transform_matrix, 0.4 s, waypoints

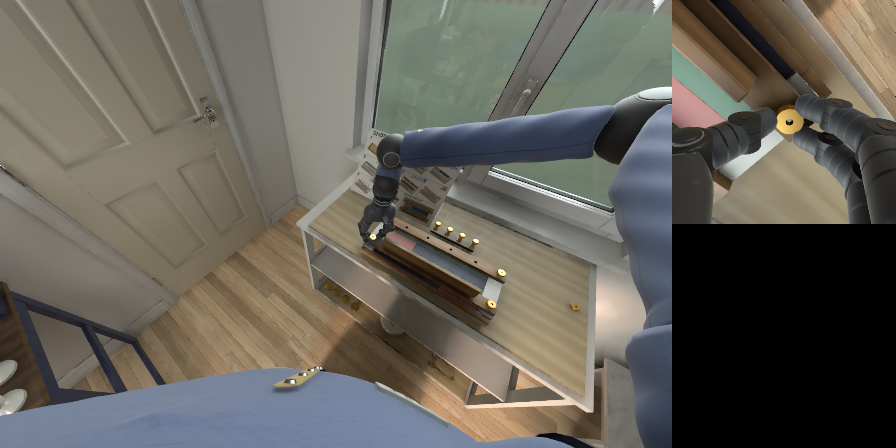R 673 -8 830, 0 1 -100, -32 95 1, 14, tips 0 -17 177, 15 19 179, -15 19 178. Base. Camera 133 14 1516, 63 15 -76, 23 -97 0
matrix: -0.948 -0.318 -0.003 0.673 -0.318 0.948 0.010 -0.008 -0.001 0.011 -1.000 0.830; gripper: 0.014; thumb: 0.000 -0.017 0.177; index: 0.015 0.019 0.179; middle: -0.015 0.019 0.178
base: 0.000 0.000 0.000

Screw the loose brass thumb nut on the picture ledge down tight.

matrix: -0.932 -0.363 -0.002 0.674 -0.363 0.932 0.005 -0.008 0.000 0.006 -1.000 0.830; gripper: 0.020; thumb: 0.000 -0.021 0.177; index: 0.015 0.023 0.178; middle: -0.015 0.022 0.179
